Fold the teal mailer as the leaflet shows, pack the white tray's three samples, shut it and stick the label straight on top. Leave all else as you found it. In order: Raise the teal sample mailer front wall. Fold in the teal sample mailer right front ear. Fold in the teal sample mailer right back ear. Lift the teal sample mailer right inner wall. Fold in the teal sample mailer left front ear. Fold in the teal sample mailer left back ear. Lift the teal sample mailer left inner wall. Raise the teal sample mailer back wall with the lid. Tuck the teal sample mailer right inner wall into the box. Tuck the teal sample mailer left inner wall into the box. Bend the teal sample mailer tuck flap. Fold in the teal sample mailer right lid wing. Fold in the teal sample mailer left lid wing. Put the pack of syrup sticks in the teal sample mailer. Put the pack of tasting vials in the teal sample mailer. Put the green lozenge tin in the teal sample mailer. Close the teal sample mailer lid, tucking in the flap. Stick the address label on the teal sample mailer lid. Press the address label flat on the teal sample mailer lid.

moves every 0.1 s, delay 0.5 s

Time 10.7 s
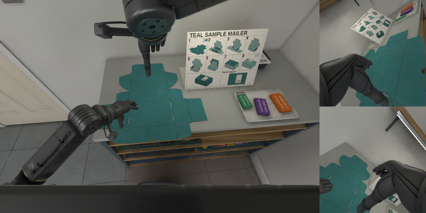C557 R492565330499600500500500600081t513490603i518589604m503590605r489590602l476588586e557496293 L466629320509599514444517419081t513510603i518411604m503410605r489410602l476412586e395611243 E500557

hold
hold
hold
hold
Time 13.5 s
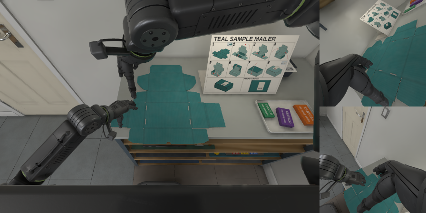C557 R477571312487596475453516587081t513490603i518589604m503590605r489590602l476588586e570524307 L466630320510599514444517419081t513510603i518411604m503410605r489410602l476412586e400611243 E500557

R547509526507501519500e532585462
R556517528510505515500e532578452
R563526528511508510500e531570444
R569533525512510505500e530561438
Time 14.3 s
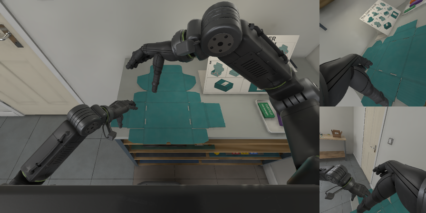C557 R492570318450582474433482572081t513490603i518589604m503590605r489590602l476588586e592583294 L466630320510599514444517419081t513510603i518411604m503410605r489410602l476412586e400611242 E500557

R572541497510510483500e522511438
R568537492508508481500e521504443
R563532489507506481500e518498449
R556527487505505481500e517494455
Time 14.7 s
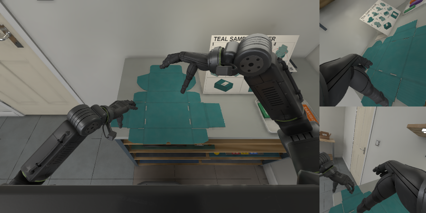C557 R512580326446583489442472576081t513490603i518589604m503590605r489590602l476588586e599596278 L466630320510599514444517419081t513510603i518411604m503410605r489410602l476412586e399611242 E500557

R549522486504503481500e514492461
R541517486503502483500e512490468
R534513488503501485500e510491474
R526509490502500488500
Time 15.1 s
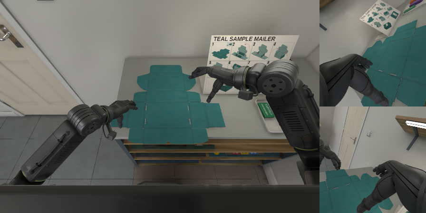C557 R539596327461592506447472580081t513490603i518589604m503590605r489590602l476588586e608601253 L466630320510599514444517419081t513510603i518411604m503410605r489410602l476412586e399611243 E500557

R518506492501500491500
R510503495
hold
hold
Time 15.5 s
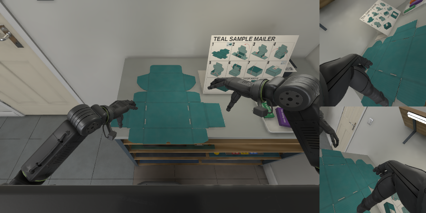C557 R555603323480597512445478581081t513490603i518589604m503590605r489590602l476588586e612599241 L466630320510599514444517419081t513510603i518411604m503410605r489410602l476412586e399611243 E500557

hold
hold
hold
R500499498
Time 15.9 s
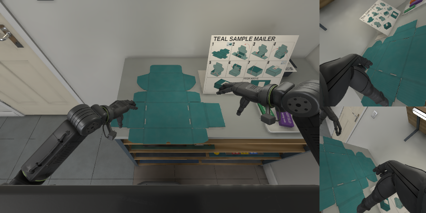C557 R561605321489598514443482580081t513490603i518589604m503590605r489590602l476588586e613597238 L466630320510599514444517419081t513510603i518411604m503410605r489410602l476412586e399611243 E500557

hold
hold
R499499498
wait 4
Ri499500500m500489500r500496501
Ri497500500m500467492r500476499l501487505
Ri496500500m501453473r501450481l504461502
Ri496500500m502462461r502451459l506447481
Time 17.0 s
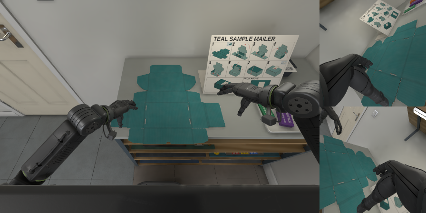C557 R562605320489598514443483581081t513490603i518589604m503590605r489590602l476588586e614597238 L466630320510599514444517419081t513510603i518411604m503410605r489410602l476412586e399611243 E500557

Rm502481467r502472457l505461461
Rm501495483l502484466
Rl500500483
Rr500501497l500502495
R495506496t500504501i500492500m500500499r500500498l500501497e502497496 L505504504500502501500t500496501i500504501m500504500r500505500l500503502
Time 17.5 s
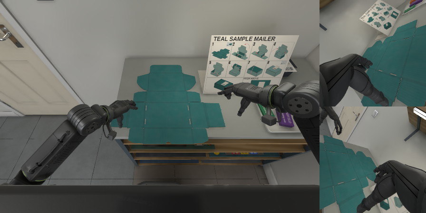C557 R562605320489598514443483581063t513490603i514589604m504542580r490540583l480548587e614597238 L466630320510599514444517419081t513510603i518411604m503410605r489410602l476412586e399611243 E500557

R481524490501501500500t500508500i500486493e499501488 L519514516498508502500i500505501m500505500
R468542483502502500500t500511496i500485488 L533525529497514504500t500492501i500508501m500509500r500508500l500506503
R458554478502503501500t500513490i500489488 L543531538496518505500m500505500r500505500l500504502
R454558476502503501500t500512487i500495494 L547534541495519505500t500491500i500508500m500507500r500508500l500506503
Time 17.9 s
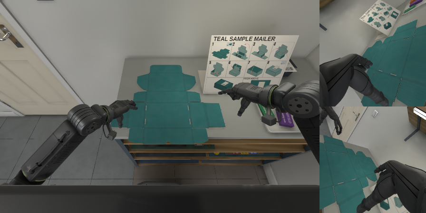C557 R562605320489598514443483581061t513489603i513589604m505537563r491534557l482533552e614597238 L466630320510599514444517419081t513510603i518411604m503410605r489410602l476412586e399611243 E500557

R453559475502503501500t500511491i500496498 L549534542495520505500t500489500i500510500m500511500r500511500l501507503
R453559475502503501500t500504495i501497499 L549534541496520505500t500495501i500502500m500502500r500506500l501505502
R453559475502503501500t500503498 L549534541496520505500t499500500i500499500m500501500r500501500
R453559475502503501500t500502499i501495499 L543533537497518505500t500497500i500503500m500504500r500503500l500503501
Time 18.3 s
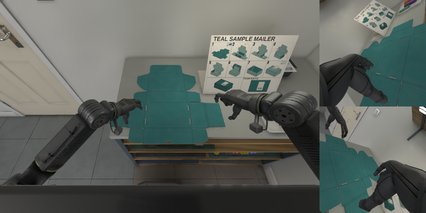C557 R554616317490598515445482581039t513502600i513570594m505537562r491534555l482533550e611600233 L474637328508599510434512426071t513503605i518419606m503419605r490418602l476418589e406614254 E500557

R454559476502503501500t499500500i500499500 L531531526498513503500t500492499i500510500m500511500r500507500l500509500
R459557479t500501500 L517528514t500491500i500510500m500511500r500510500l500510500
R472552485501502500500 L507525505t500497500i500503500m500505500r500505500l500503499
R485542491 L502521501t500497500i500504500m500503500r500504500l500502500
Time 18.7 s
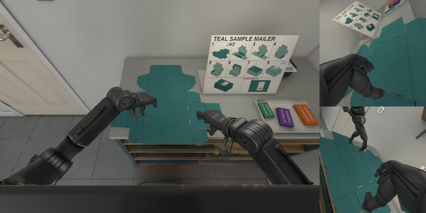C557 R539635309489598518448479583028t513511591i513566591m505537562r491533555l482533550e597611222 L490648341503600502419504442059t513495605i518425606m503424605r490426602l477424591e421614272 E500557

R495527495 L501514499t500497500m500502500
L500510499500500501500t500491499i500506499m500503499
Lt502478495i500513497m500506498
Lt503469492i500517496m500508498
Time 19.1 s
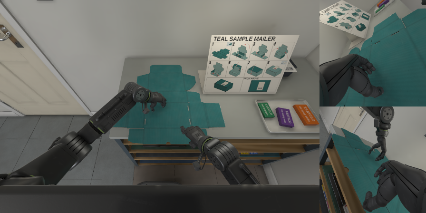C557 R526654303489597520451478584026t513513590i514565591m505537562r491533555l482533550e582617212 L497658348500600500413500451041t513488605i518434606m503435605r490435602l477433592e430612280 E500557

Lt503472493i500514497m500505499
L500508499t500503502i500492502m500495502
Li500486503m500492503
Lt498519504i500482504m500489504
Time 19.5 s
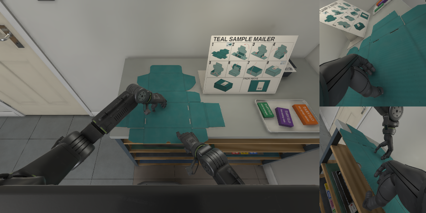C557 R525661302489597520451477584025t513513590i514565591m505537562r491533555l482533550e580617212 L498659349500600500413500451040t512489605i517435605m503437605r490436602l477434592e432613281 E500557

R500500501 Lt498519503i500483503m500490503
Lt499520502i501485502m500491502
Lt499518502i501485502m500491502
L500501501500500500500t499517501i501486501
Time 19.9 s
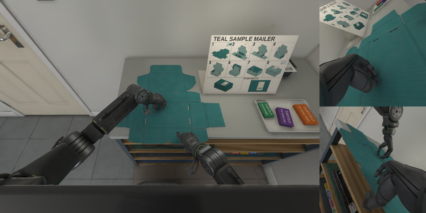C557 R525661302489597520451478584025t513513590i514565591m505537562r491533555l482533550e580617211 L498660349500600501413501451012t514470602i517447603m504442603r490437602l477435592e432613281 E500557

Lt499515501
Lt499512500m499497501
Lt499507500i500501500
Lt499503500i499508500m499499501
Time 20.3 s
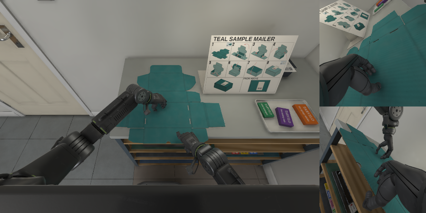C557 R525661303489597520451477584025t513513590i514565591m505537562r491533555l482533550e580617212 L498659349501600501413501451030t513480604i517439605m504437605r490437602l477435592e432613281 E500557

Lt500499500i499509499
R499499498 L497506498t500496500i500507499m500500501
R498499498 L496511497499499501500t500491500m500501501
L496512497t500490500
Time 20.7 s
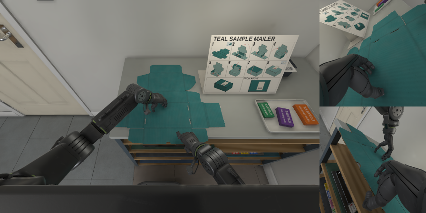C557 R525661302489597520451478584025t513513590i514565591m505537562r491533555l482533550e580617211 L498659349501600501413501451052t512495605i518427606m504434605r490437602l477435592e431613280 E500557

R498499499 Lt501488500m499503501
Lt501487500
Lt502486499m500506500
Lt502485499m500507500
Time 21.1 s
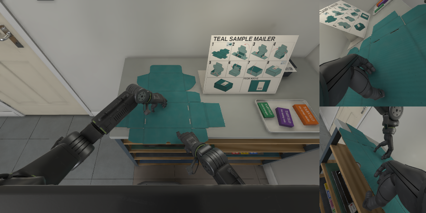C557 R525661302489597520451478584025t513513590i514565591m505537562r491533555l482533550e580617211 L498659349501600501413502452047t512495605i518436605m503433606r490437602l477435592e431613280 E500557

Lt503484499m500508500
Lt503483499m501510500
Lt503484498
R499501502 Lm501511499
Lt502488498
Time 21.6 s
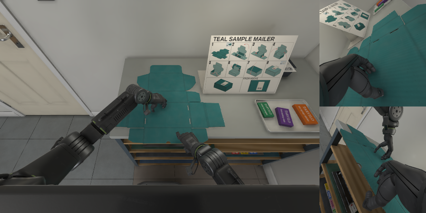C557 R524661302489597520451477584025t513513590i514565591m505537562r491533555l482533550e579617212 L498659349500600501413501451046t511492605i518437605m503431606r490437602l477435592e431613281 E500557

Lm500510499
hold
Lt501496500i500501501
Lt501499501m500500501
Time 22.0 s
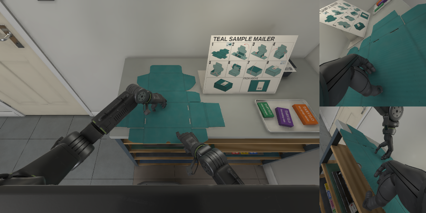C557 R524661302489597520451477584025t513513590i514565591m505537562r491533555l482533550e579617212 L498659349500600501413501451037t512485605i518437605m503433606r490437602l477435592e431613281 E500557

L500501501500500500500t501501501m500498501
L500501501t500503501m500495501
Lt500505501i499501500m500494500
Lt500506501i499501500m500494500
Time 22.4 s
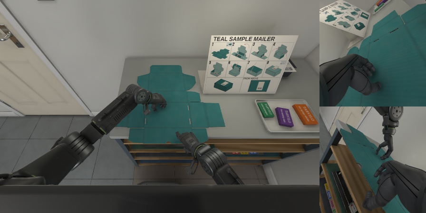C557 R524661302489597520451477584025t513513590i514565591m505537562r491533555l482533550e579618212 L498659349501600501413501451024t514476603i518436605m504443604r490437602l477435592e431613281 E500557

Lt499506501
Lt498507501m500499500
R500500499 L498505498t498508501i500499500
R501500499 L497510497499500501500t497509501
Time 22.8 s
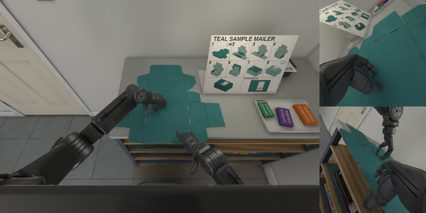C557 R524661302489597520451478584025t513513590i514565591m505537562r491533555l482533550e579617211 L498659349501600501413502451026t514477604i518437605m504441605r490437602l477435592e431613280 E500557

L497512496t497510501
Lt497511501
Lt497512501i501499501
Lt497513501
Lt497514501i502498501
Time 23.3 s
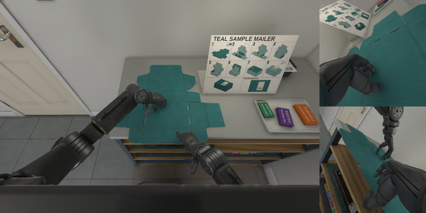C557 R524661302489597520451478584025t513513590i514565591m505537562r491533555l482533550e579617211 L498659349501600501413501451030t514479604i517438605m503436605r490437602l477435592e431613280 E500557

Lt497515501
Lt497516501
Lt496517501
R499499500 Lt496518500i502497500
R498499500 L496512497t496517500i502497500
Lt497516500
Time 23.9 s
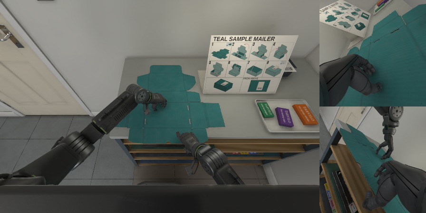C557 R525661302489597520451477584025t513513590i514565591m505537562r491533555l482533550e579617211 L498659349501600501413501451030t514480604i517438605m503437605r490437602l477435592e431613281 E500557

hold
R499500500 Lt498511501
Lt499509501
Lt500506501
R499501501500499500500 Lt500504501i500499501
